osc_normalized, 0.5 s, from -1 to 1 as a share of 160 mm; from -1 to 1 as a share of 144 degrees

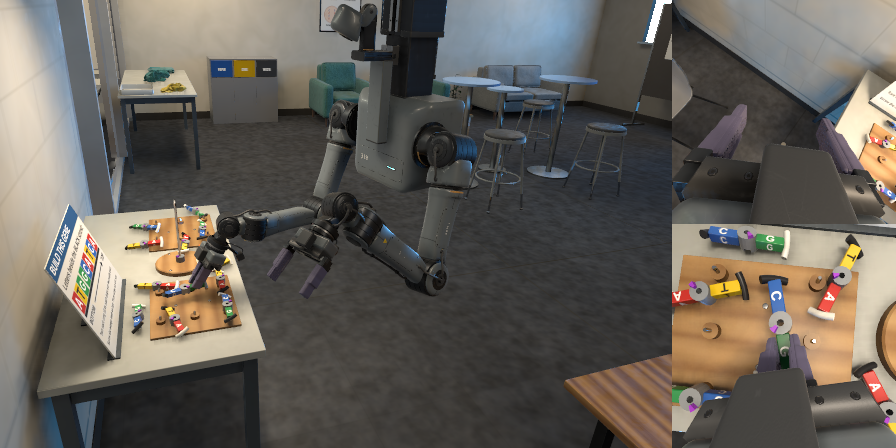R 629 -189 49, 53 -7 -85, 1 -100 9, 17. L 573 313 288, 73 18 -65, 24 -97 0, 94. Base. Camera 1034 1157 854, -52 -75 -40, -83 55 4

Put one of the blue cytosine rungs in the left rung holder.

[0.001, -0.004, -0.102, 0.000, 0.000, 0.000, 0.99, 0.000, 0.000, 0.000, 0.000, 0.000, 0.000, -1.00, 0.000, 0.000, 0.000]
